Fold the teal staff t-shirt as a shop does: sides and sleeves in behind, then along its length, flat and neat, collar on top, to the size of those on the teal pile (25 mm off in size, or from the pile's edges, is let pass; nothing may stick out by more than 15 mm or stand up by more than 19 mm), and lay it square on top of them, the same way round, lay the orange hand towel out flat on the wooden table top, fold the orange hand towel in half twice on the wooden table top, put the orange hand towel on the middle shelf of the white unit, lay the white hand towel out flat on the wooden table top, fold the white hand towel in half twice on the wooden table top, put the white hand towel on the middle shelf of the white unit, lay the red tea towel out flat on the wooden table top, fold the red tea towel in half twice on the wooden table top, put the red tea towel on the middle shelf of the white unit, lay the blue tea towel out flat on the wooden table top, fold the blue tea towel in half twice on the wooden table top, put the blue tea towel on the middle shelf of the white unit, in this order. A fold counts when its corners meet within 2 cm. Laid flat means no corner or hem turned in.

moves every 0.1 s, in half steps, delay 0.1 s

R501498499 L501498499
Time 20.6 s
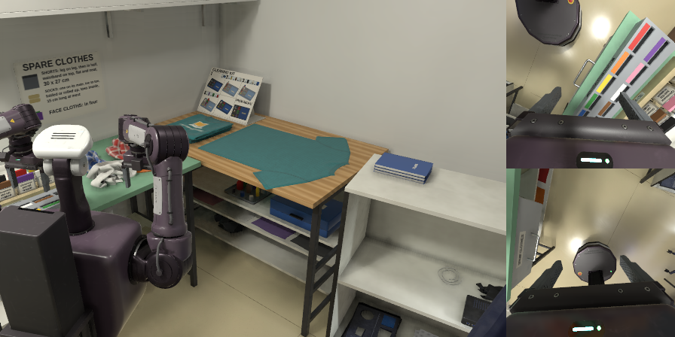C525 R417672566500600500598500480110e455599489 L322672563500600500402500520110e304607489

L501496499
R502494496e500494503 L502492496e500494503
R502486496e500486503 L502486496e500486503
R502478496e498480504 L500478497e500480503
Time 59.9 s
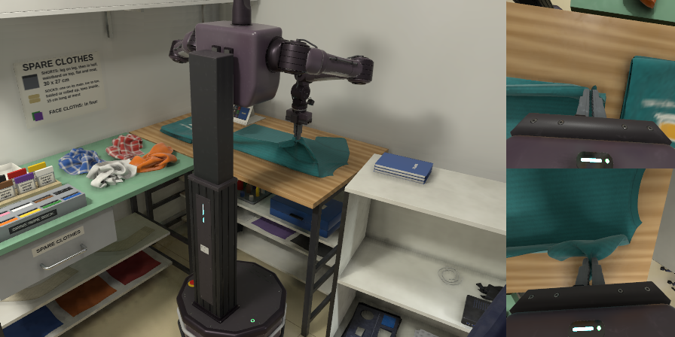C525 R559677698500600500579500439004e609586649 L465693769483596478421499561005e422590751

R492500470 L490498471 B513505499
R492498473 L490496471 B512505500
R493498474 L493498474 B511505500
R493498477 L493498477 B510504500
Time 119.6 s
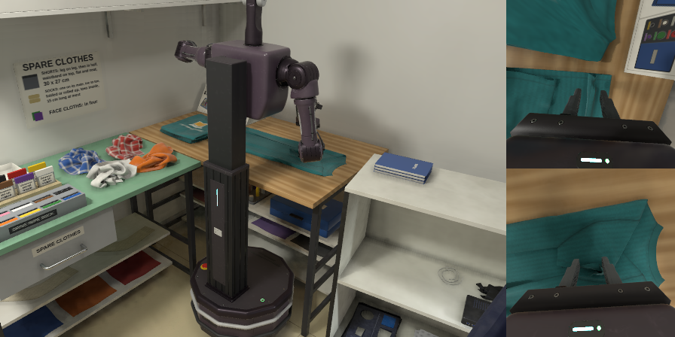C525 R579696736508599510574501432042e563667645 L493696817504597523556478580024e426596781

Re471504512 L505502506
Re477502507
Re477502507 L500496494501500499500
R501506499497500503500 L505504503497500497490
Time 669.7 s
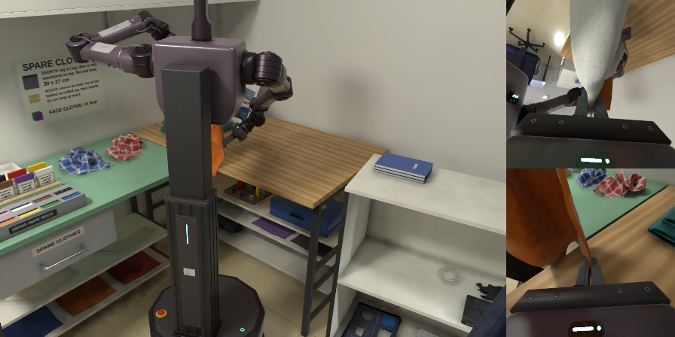C525 R470699730421557480476500597003e537613678 L450600710576564489514500599009e340575668

hold
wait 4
R502498493
hold
hold
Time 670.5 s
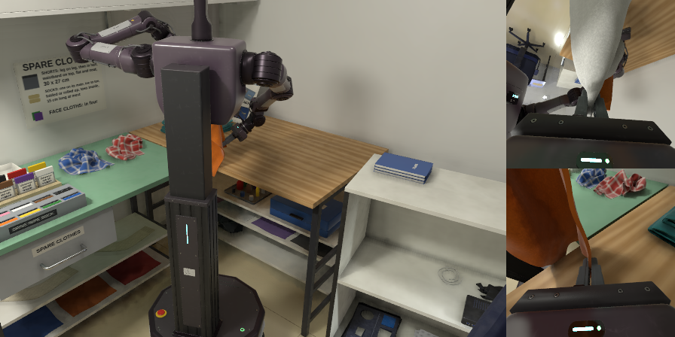C525 R470699729421557480476500597003e537613678 L450600710576564489514500599009e340575668

R502496496
hold
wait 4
R520492498501502499500 L503500497
R541486501 L501502499503502500500
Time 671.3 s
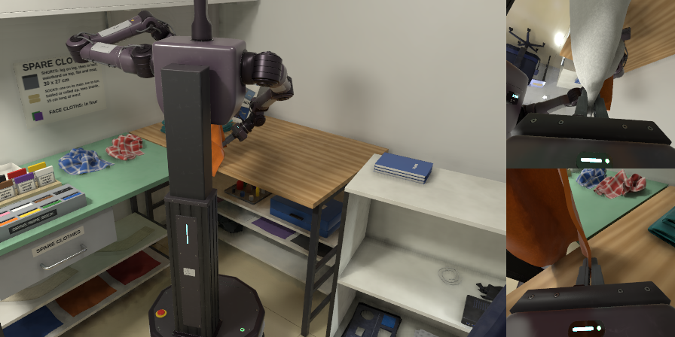C525 R472698730421558481476500597003e539612678 L450600711576564489514500599009e341575668

R564478502502504496500 L503504500
R578472503503506495500 L503506500503504503500
R583468504503506495500 L500506500
R581466503502504496500 L499506501503502503500
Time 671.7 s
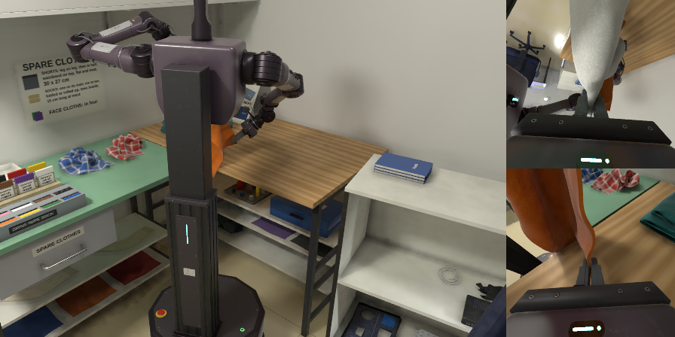C525 R488693731422561485480499598003e551608675 L450601711575566489516499599009e341574669

R576462505502504496500 L497506503503502503500
R572462503503504495500 L497506503504502502500
R571460499503506495500 L498506504504502502500
R570458497503506495500 L497506503503504503500
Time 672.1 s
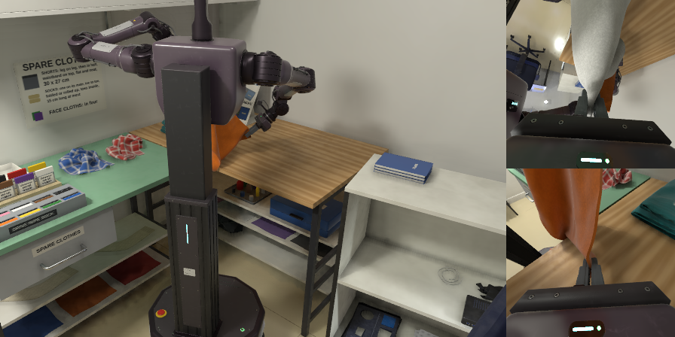C525 R504685733424565489483497599003e562601671 L449603713573567489517497598009e341574670

R565458495502504496500 L497506503503504503500e507486507
R560456495504504496500 L497506505504502502500e505492506
R553454490503506495500 L495504507505502503500e504496510
R550452487503506495500 L493508504
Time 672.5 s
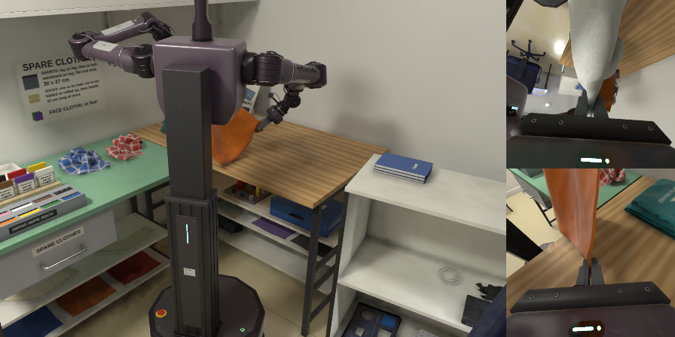C525 R519674732427568494488495599003e571595665 L448605715571569489519495598009e342573671

R545452484502504496500e530466473 L494506505503502503500
R539452481502506496500 L494508505503502503500
R534450478503508495500 L494508505504502502500
R531450475503508495500 L491508505504502502500
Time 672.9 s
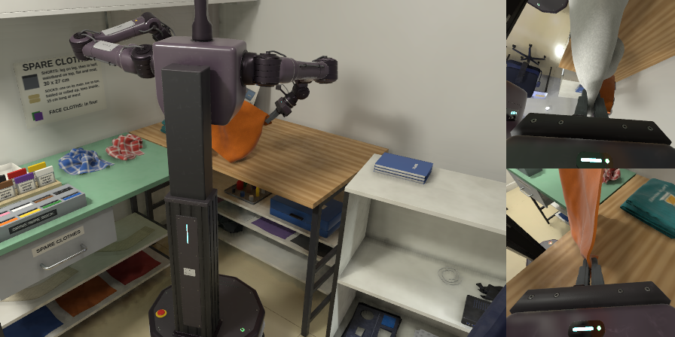C525 R526665728429571498492494599003e580589656 L447607717570570490520494598009e342573672

R527446473503510497500 L491506505503500503500
R526444475501514499500 L490506506503500503500
R526440475500514497500 L490508506504500504500
R526438475502512496500 L490508509
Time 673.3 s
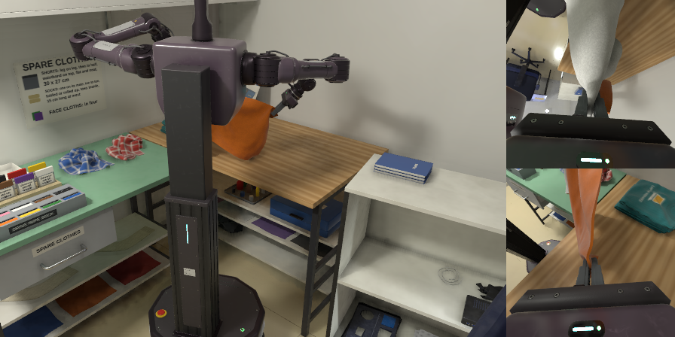C525 R532653723432573506501493600003e587585644 L445609718568572491520493598009e342573672

R524436476502514496500 L488508511504500502500
R521434476500514497500 L485508510504500502500
R520430477501514499500 L485508510503500503500
R520428477503514497500 L485508510504500504500
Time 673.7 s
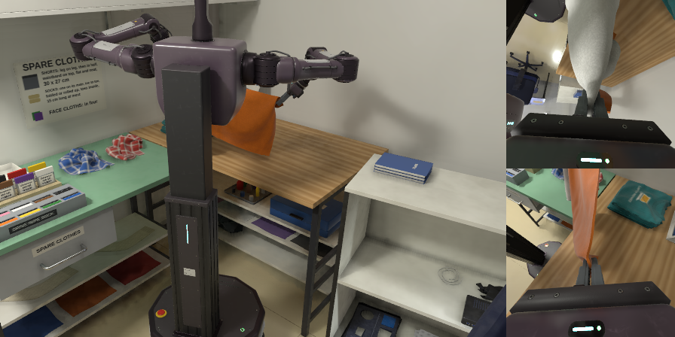C525 R538638718435574514511491599003e592581633 L442611721567574493520491598009e342573672

R520426477502512496500 L485508513
R517426477500512497500 L484506512503500503500
R514424477500514497500e505478469 L484508512504498504500
R514424480502514496500 L482508513
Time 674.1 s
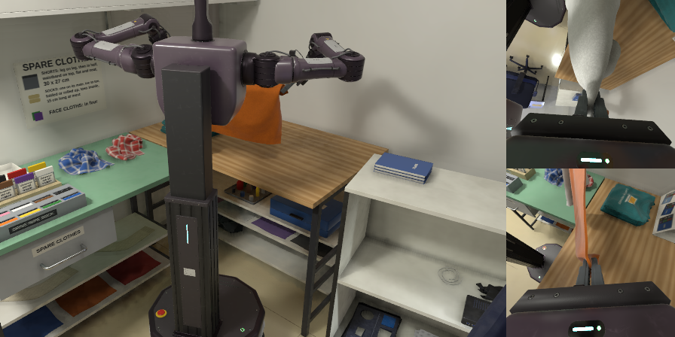C525 R542620713439576522523490597003e593577624 L438614725565576495519490598009e342573672

R511436482501510499500 L485506510504500502500
R506456486500506500500 L490504506
R502476493500504500500 L494502502
R500492497
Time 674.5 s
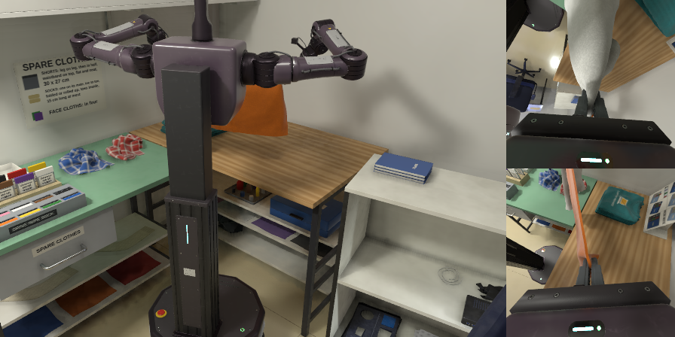C525 R543612711441577525527489596003e594575621 L436615727564576496520489597009e342573672

hold
hold
hold
hold
